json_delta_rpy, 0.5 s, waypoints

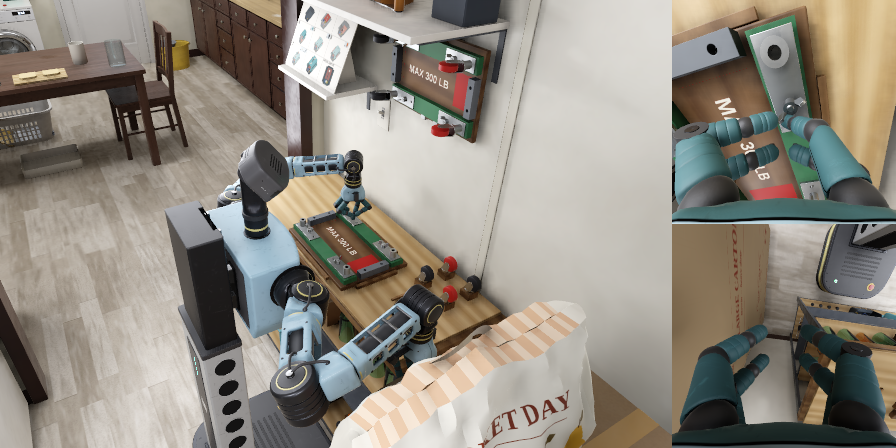R 232 -451 162, 1 0 -100, -16 99 0, 33, tips 19 -25 131, 19 25 131, -19 25 131, -19 -25 131. L 530 293 76, 1 1 -100, 96 -27 0, 0, tips 1 4 133, 19 -13 106, -19 -13 105, -19 13 106. Base. Camera -329 -1045 1129, 42 71 -57, 86 -50 1

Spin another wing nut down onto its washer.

{"right": {"position": {"x": -0.1, "y": 1.0, "z": 0.5}, "rotation": {"roll": -0.1, "pitch": 0.0, "yaw": 0.0}, "thumb": {"thumb_x": 0.0, "thumb_y": -0.6, "thumb_z": -0.1}, "index": {"index_x": 0.0, "index_y": 0.5, "index_z": -0.1}, "middle": {"middle_x": 0.0, "middle_y": 0.1, "middle_z": -0.1}, "ring": {"ring_x": 0.0, "ring_y": -0.1, "ring_z": -0.1}}, "left": {"position": {"x": 22.5, "y": 25.9, "z": -1.6}, "rotation": {"roll": -0.1, "pitch": 0.4, "yaw": 0.1}, "thumb": {"thumb_x": -0.9, "thumb_y": -5.4, "thumb_z": -1.9}, "index": {"index_x": 0.0, "index_y": -0.4, "index_z": 0.2}, "middle": {"middle_x": 0.0, "middle_y": -0.3, "middle_z": -0.1}, "ring": {"ring_x": 0.0, "ring_y": -0.3, "ring_z": -0.2}}, "base": {"forward": -0.2, "left": -0.2, "turn_left": 0.0}}
